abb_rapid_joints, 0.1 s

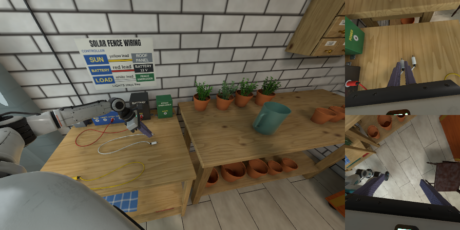R joints 115 -12 81 100 64 99 89, 340 -489 1122, 0 0 -100, 0 -100 0, 128. L joints 30 75 -41 95 92 -58 -36, 488 399 843, 33 -32 -89, -70 -71 0, 13. Torso joints 370. Base. Head 30 38. Camera 145 43 1352, 69 39 -61, 50 -87 0
T_ROB_R: MoveAbsJ [114.6,-12.5,81.3,99.7,63.7,98.9,88.8], vmax, fine, tool0;
T_ROB_R: g_MoveTo 128.0;
T_ROB_L: MoveAbsJ [30.1,74.9,-40.8,94.5,91.9,-58.0,-36.0], vmax, fine, tool0;
T_ROB_L: g_MoveTo 13.5;
Set_torso [370.4];
Set_base [0.0,0.0,0.0];
Set_head [29.8,37.7];

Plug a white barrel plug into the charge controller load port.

T_ROB_L: MoveAbsJ [29.4,80.3,-39.1,96.9,94.7,-57.5,-32.3], vmax, fine, tool0;
T_ROB_L: g_MoveTo 0.0;
Set_head [29.7,37.7];
